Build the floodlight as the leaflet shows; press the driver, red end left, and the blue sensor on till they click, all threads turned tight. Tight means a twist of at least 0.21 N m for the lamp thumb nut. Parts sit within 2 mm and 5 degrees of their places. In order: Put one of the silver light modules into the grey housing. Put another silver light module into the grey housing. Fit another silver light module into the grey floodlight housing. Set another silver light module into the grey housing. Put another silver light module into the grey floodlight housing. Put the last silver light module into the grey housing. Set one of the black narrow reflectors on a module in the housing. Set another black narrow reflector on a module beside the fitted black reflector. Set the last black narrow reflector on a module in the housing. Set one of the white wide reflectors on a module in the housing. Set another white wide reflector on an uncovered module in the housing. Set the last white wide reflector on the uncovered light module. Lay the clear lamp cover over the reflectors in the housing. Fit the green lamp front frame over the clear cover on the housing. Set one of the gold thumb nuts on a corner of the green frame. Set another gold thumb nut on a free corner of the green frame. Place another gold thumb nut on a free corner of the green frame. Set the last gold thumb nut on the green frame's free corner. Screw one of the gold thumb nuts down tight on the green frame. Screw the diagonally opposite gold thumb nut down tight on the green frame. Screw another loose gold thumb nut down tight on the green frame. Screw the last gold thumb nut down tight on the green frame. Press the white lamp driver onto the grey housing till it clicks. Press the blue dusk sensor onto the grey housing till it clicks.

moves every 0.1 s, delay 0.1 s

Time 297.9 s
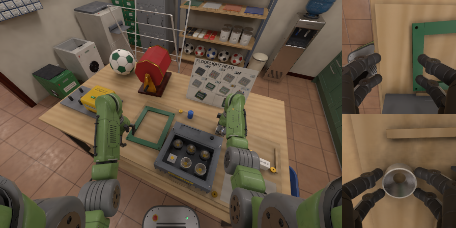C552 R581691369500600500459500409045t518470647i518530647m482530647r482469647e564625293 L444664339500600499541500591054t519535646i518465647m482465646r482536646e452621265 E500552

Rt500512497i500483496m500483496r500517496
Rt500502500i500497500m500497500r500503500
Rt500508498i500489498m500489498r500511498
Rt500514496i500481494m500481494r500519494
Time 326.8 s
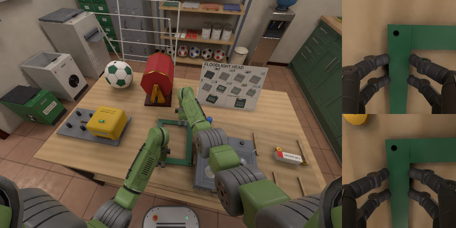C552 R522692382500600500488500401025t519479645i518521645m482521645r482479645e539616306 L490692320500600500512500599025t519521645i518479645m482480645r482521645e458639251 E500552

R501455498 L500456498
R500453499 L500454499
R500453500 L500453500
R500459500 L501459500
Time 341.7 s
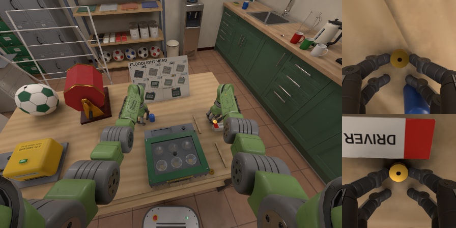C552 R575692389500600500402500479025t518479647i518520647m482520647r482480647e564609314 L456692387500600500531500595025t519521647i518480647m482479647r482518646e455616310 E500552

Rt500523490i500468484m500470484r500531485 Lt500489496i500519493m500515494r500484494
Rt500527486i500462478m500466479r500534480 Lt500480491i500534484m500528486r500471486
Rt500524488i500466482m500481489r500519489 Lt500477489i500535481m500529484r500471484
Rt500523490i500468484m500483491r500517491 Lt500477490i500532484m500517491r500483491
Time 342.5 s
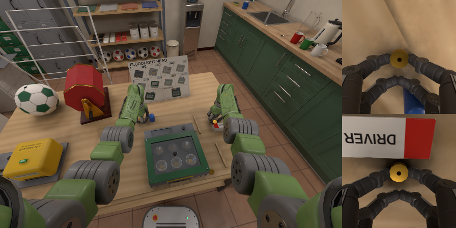C552 R575692389500600500402500479021t518482646i518519646m482505642r482494642e564609314 L456692387500600500531500595021t519519646i518482647m482493642r482504642e455616310 E500552

R500496497t500517493i500475489m500490495r500510495 L500498498t500488496i500520493m500505498r500495498
R500487498t500516494i500477490m500492496r500509496 L500492498t500489496i500517494m500503499r500497499
R500478498t500515494i500478491m500493497r500507497 L500483498t500490496i500515494m500501499r500499499
R499473497t500514495i500479492 L500469496t500491497i500514495m500499500r500500499
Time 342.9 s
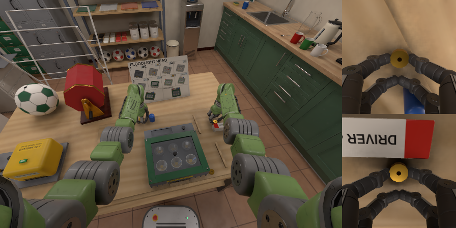C552 R575690389500600500402500479021t518482646i518519646m482505642r482494642e564610314 L456691387500600500531500595022t519519647i518482647m482493643r482505643e455617309 E500552

R499474496i500480492m500494497r500506497 L501460492i500513496r500501500
R499482497t500514495 L505459483
Rt500513495i500481493m500495498r500505498 L509466472t500490497i500514495m500502500r500498500
R500498498i500482493 L514474461
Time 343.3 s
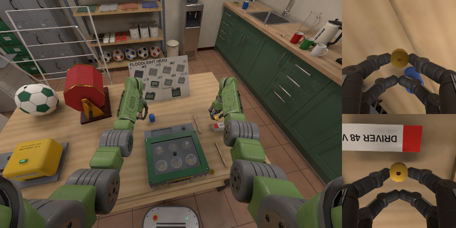C552 R575681389500600500402500479022t518481646i518519646m482506642r482494642e563609312 L457677384500600501531499595022t519520647i518481647m482492643r482507643e455618305 E500552

Rm500496498r500504498 L517480453
L518483449t500491497i500513495m500500499r500499500
Rt500512496i500483494 L518484448t500492497i500512496m500499500r500501500
Re500499502 L518485448t500493498i500511497m500498501r500502501e504499462
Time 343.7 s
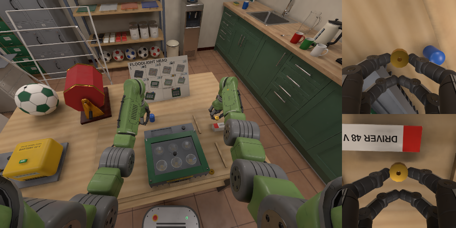C552 R575681389500600500402500479022t518481646i518519646m482506642r482494642e563609312 L464668366500600502531498595022t519520647i518481647m482492644r482506643e458624290 E500552

L518486449i500510497m500498501
L517490453i500511496
L514497459r500501500
R499498499501500499500m500497499r500503499 L510502471i500510497m500499500r500501500
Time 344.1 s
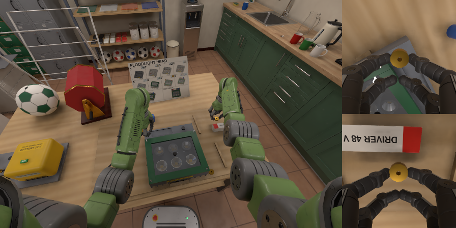C552 R575682389500600500402500479022t518481647i518519646m482506642r482494642e563610313 L471663346500600502531498595023t519520647i518481647m482490644r482508644e459625273 E500552

L505505483
R499499499 L502503493r500501500
L500501497
Rt500511496i500484495m500497499r500503499 Li500511496m500501500
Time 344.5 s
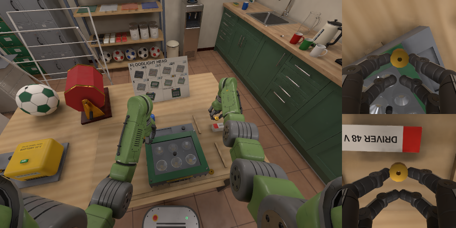C552 R575682389501600501402501479022t518481647i518519646m482506643r482493643e563611313 L474664339500600501531499595023t519520647i518481647m482489644r482509644e459627267 E500552

Ri500485495 L500500498499500500500r500499500
Rm500498499r500502499
hold
L499500499
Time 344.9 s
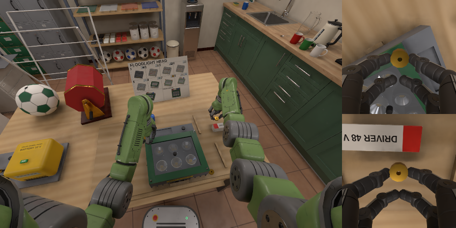C552 R575682389500600500402501479022t518481647i518519647m482506643r482493643e563611312 L474664338500600500531500595022t519520647i518482647m482490644r482509644e459626266 E500552

L499502499
L499505499i500510497m500499500r500501500
L499506499
L500506499e500501500
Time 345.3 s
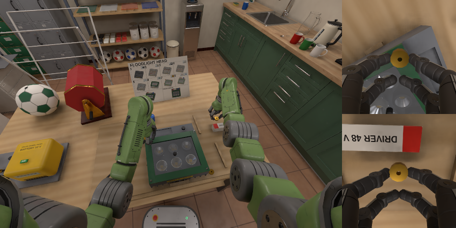C552 R575682389500600500402501479022t518481647i518519647m482507643r482493643e563611312 L474666338500600500531500595022t519520647i518481647m482490644r482508644e459627266 E500552

Le500500500
L500501498
Li501511496m500501500r500499500
L499499499
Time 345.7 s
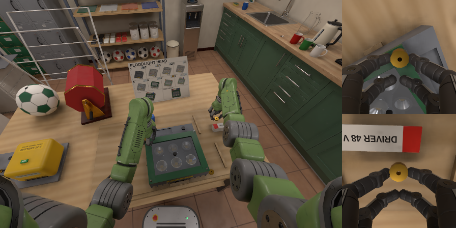C552 R575682389500600500402501479022t518481647i518519647m482507643r482493643e563611312 L474668338500600500531500595023t519520647i518481647m482489644r482509644e459628266 E500552

Lt499492497
hold
L499499499
hold
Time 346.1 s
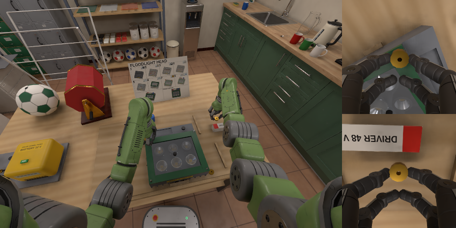C552 R575682389500600500402501479022t518481647i518519647m482507643r482493643e563611312 L474667338500600500531500595022t518520647i518481647m482490644r482508644e459628266 E500552

L499499499
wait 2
R496495496 L500501499
R491490493 L500503499
R482484486 L499504499
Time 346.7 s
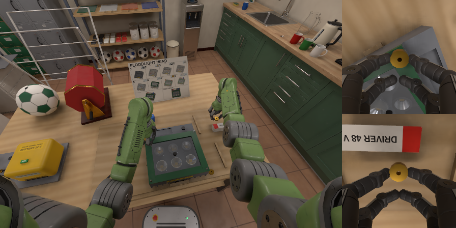C552 R574682388500600500402501479022t518481647i518519647m482507643r482493643e563611312 L474668338500600500531500595022t518520647i518481647m482490644r482508644e459628266 E500552

R474480479499500500500 L499504498t500494498i500509497
R466479473 L499502498t500498499i500503499
R462479470 Lt500501500i500499500m500499500r500501500
R459480469 Lt500501500m500498500r500502500
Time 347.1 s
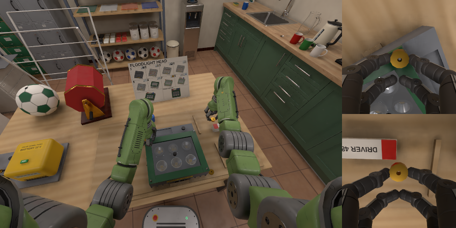C552 R567676383500600500402501479022t518481647i518519647m482507643r482493643e558616303 L474669338500600500531500595023t518520647i518481647m482490644r482508644e459629266 E500552

R459480470 Lt500502500i500498500m500497500r500503500
R459480470 Lt500502500i500498500m500497500r500503500
R460482470 Lt500505500i500495500m500492501r500508501
R463488472 L500498499t500508500i500492500m500487502r500516502
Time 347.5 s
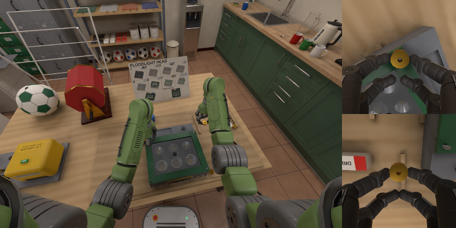C552 R548666369501600501402501479022t518481647i518519647m482507643r482493643e551620293 L474669339500600500531500595028t518523647i518479647m482487644r482510644e459629266 E500552

R469494476 L500497499t500505500m500487502r500515502
R479500483 L501492498501501500500i500496499
R487503490 L504487496501502500500t501497499i500501499m500498500r500503500
R494502496499500501500 L512484489500506500500
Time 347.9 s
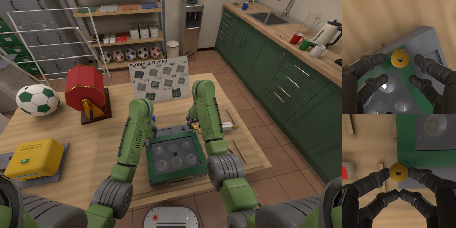C552 R536663359501600500402501479022t518481647i518519647m482507643r482493643e547621286 L474668339500600500531500595041t518529647i518472647m482474646r482526646e459628266 E500552

R498501498 L521486482500509500500i500502500r500500501
L529493475500513500500t500499500
L532499471500515500500
L526502476499513500500m500500501
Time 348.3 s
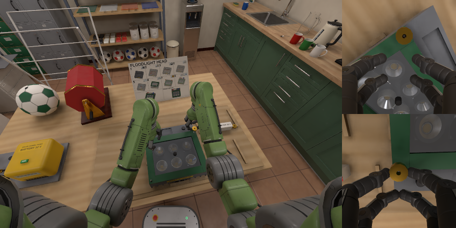C552 R534664358500600499402500479022t518481647i518519647m482507643r482493643e546622285 L480663333500600501540499592037t519526646i518473647m482474646r482526647e460625262 E500552

L518503484499509500500
L509502492
hold
Le497484495
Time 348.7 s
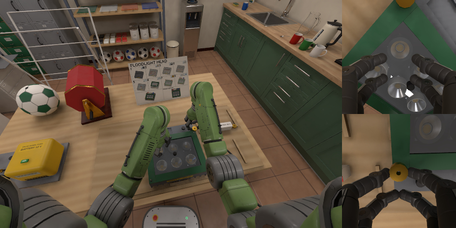C552 R534664359500600499402500479022t518481647i518519647m482507643r482493643e546622285 L490664325500600500555500584036t519526646i518474647m482474647r482526647e460626259 E500552

Le497484495
hold
hold
R501502499
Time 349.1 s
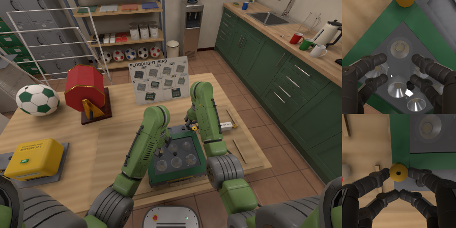C552 R534664359500600499402500479022t518481647i518519647m482507643r482493643e546622285 L491664325500600500555500584036t519526646i518474647m482474647r482526647e461626258 E500552

R501505500
R501507500
R500506499
R500503499
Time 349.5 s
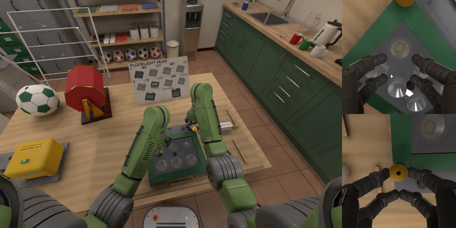C552 R535666359500600499402500479022t518481647i518519647m482507643r482493643e546623285 L490664325500600500555500584036t519526646i518474647m482474647r482526647e460626258 E500552

hold
hold
hold
R500502499
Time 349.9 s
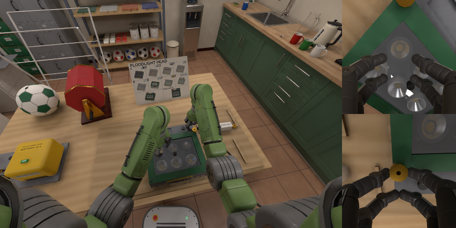C552 R535667359500600499402500479022t518481647i518519647m482507643r482493643e546623285 L491664325500600500555500584036t519526646i518474647m482474647r482526647e461626258 E500552

R500503499
R500504499
R500503499t500508497i500489496m500499499r500502499
R500502498t500503499i500496499m500499500r500501500
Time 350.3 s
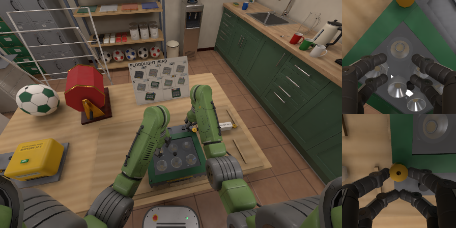C552 R535669359500600499402500479022t518481647i518519647m482507643r482493643e546624285 L491664325500600500555500584036t519526646i518474647m482474647r482526647e461626258 E500552

Rt500499500i500501500m500501500r500499500
Rt500498500i500501500m500501500r500498500
Rt500498500i500501500m500502500r500498500
Rt500498500i500502500m500503500r500497500
Rt500495500i500505500m500509501r500492501
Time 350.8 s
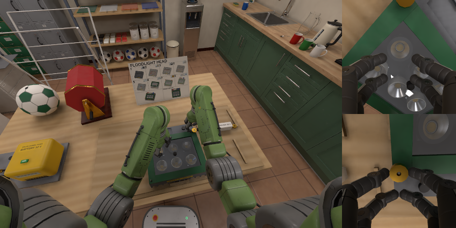C552 R535669359500600499402500479027t518479647i518522647m482508643r482491643e546624285 L491664325500600500555500584036t519526646i518474647m482474647r482526647e460626258 E500552

Rt500492500i500508500m500516503r500484503
Rt500495500i500506500m500515503r500485503
Rm500511502r500489502
Rm500506501r500494501
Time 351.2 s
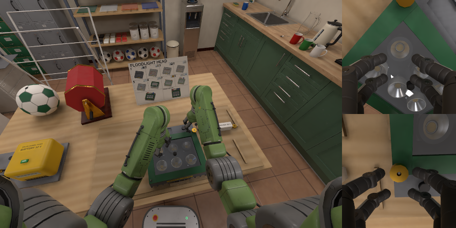C552 R535669359500600499402500479041t518472647i518529647m482523646r482476646e546624285 L490664325500600500555500584036t519526646i518474647m482474647r482526647e461626258 E500552

hold
Rm500502501
Rr500499500
Ri500499499m500501500
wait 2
R499498499
R500497499
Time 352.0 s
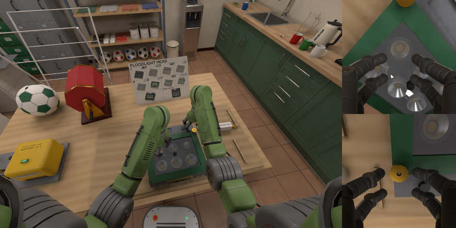C552 R535669359500600499402500479040t518472647i518528646m482528647r482472646e546624285 L490664325500600500555500584036t519526646i518474647m482474647r482526647e460626258 E500552

R501492499500501500500
R503486498500502500500t500502500i500498500m500498500r500502500
R508482495500506500500t500504499i500495499m500495499r500505499
R515483491500510500500t500502500i500499500m500498500r500501500
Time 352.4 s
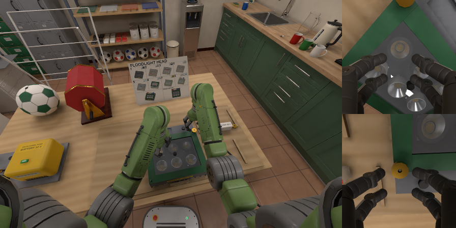C552 R535665358500600500402500481038t518473647i518527646m482528646r482473646e547623285 L491664325500600500555500584036t519526646i518474647m482474647r482526647e461626258 E500552

R522490487500514500500t500504499i500495499m500495499r500505499
R527496485500518500500t500499501i500501501m500501501r500499501
R530499485500520500500t500499501e510499486 Le500501501
R530500485499520499500t500498501
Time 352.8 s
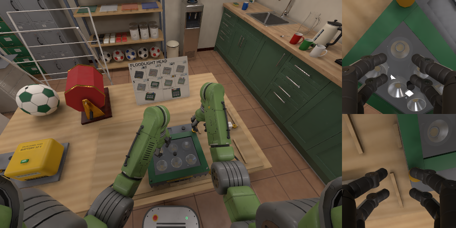C552 R545662354499600500400499504034t518475647i518525646m482525646r482475646e550623281 L491664325500600500555500584036t519526646i518474647m482474647r482526647e461626258 E500552

R530500485499519499500m500501500
R529501484500519500500t500500499
R530501484500520500500
R530501484500520499500
